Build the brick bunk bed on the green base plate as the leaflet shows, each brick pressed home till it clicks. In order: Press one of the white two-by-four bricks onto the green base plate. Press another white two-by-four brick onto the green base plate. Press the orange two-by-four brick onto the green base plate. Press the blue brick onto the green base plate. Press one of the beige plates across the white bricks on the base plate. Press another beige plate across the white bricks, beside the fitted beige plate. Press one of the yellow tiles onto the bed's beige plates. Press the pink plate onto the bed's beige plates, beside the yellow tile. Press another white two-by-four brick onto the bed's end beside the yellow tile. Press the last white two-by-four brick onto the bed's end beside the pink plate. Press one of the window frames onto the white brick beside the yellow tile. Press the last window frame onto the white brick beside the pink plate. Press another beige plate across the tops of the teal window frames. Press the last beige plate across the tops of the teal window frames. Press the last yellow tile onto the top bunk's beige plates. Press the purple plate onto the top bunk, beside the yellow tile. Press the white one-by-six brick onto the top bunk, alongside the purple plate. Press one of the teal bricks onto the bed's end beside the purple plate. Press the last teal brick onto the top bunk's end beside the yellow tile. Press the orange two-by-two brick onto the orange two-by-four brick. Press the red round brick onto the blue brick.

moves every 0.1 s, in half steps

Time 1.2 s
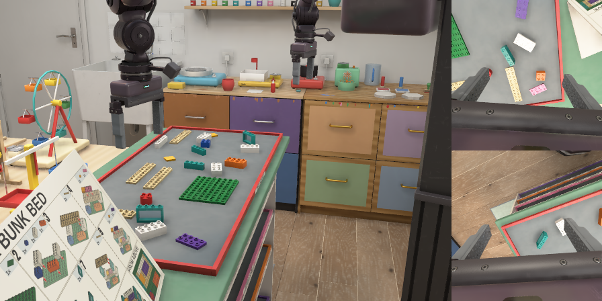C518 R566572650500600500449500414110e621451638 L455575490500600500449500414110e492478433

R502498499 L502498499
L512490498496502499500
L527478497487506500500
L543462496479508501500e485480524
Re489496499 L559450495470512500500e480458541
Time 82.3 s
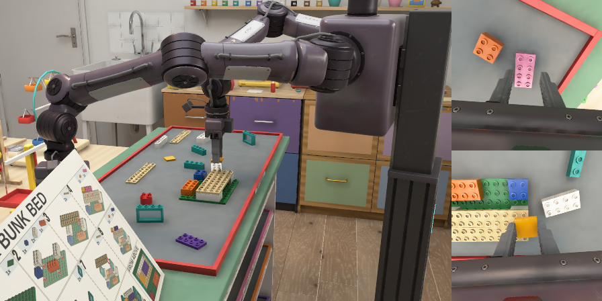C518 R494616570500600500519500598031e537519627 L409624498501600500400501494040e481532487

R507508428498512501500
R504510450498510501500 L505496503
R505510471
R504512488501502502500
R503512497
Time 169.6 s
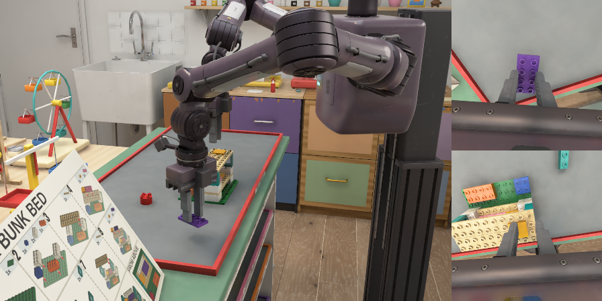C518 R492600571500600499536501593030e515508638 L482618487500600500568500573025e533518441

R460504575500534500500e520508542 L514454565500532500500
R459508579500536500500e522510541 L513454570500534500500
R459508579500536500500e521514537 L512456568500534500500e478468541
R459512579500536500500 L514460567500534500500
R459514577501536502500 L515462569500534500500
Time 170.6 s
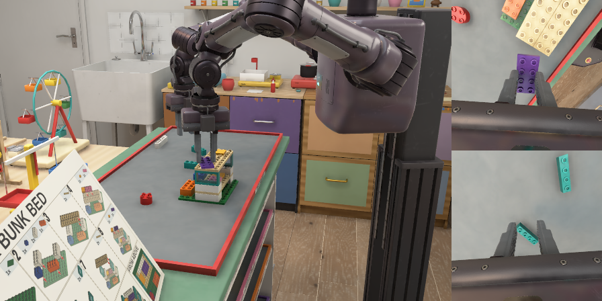C518 R467608614500600499588500548030e524516657 L488598525500600500599500516025e522505463

R460522575501536502500 L514496567502534499500
R460522575500536500500 L514500565500534500500
R458520575500536500500 L514502565500534500500
R458522575503536501500 L513506557500530500500
R460520575503534501500 L511508545500524500500
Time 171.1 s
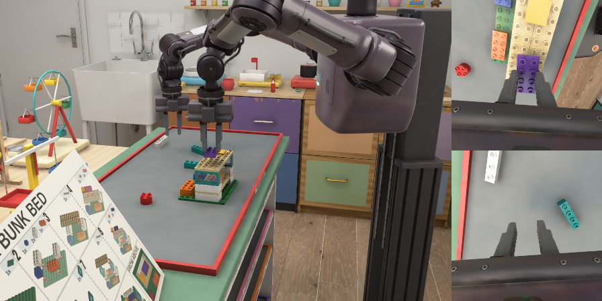C518 R455615636500600499599500514030e522521657 L491599544500600499599500484025e517504478

R460518575501536502500 L508510529503516501500
R459516573501536502500 L506512517503510501500
R464514563500530500500 L504512507
R471512552500524500500 L502510499
R482510536503518501500 L501504497500500500500
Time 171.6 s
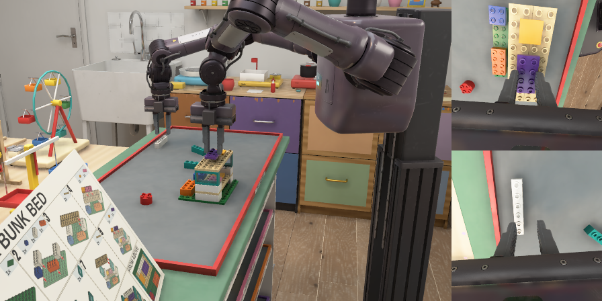C518 R444620655500600499599499484030e515528650 L492602549500600500597500475025e516505483

R490506520503512501500 L503500497
R499500509
hold
R504498499
hold
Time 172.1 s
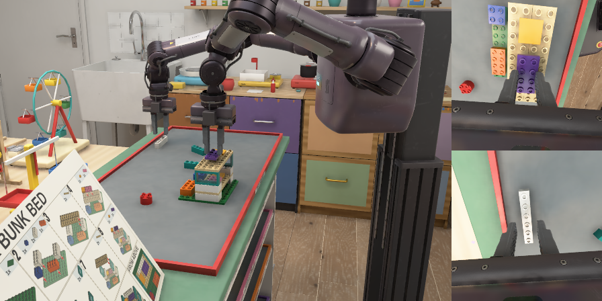C518 R442621659500600500598500478030e514530648 L492602549500600500597500475025e516505483

hold
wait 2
R505498496
R506498494 L503500495
hold
R505496496
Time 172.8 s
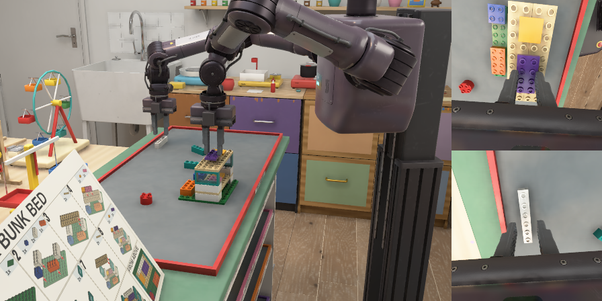C518 R442621658500600500598500479030e514530648 L492602548500600500597500475025e516505482

hold
hold
L501502497
L501508497
L501510497
L501510497e499500509
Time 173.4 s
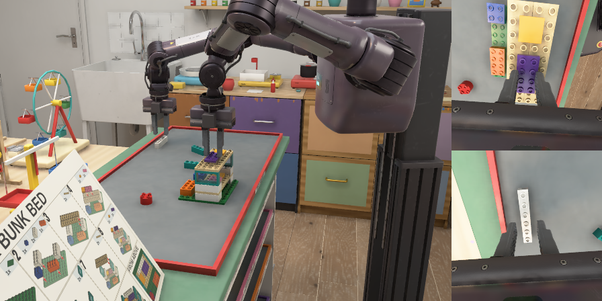C518 R442621658500600500598500479030e514530648 L492604548500600500597500475025e515506482

L501512497e498502507
L503516497
L503524497500500500500
L503528497
hold
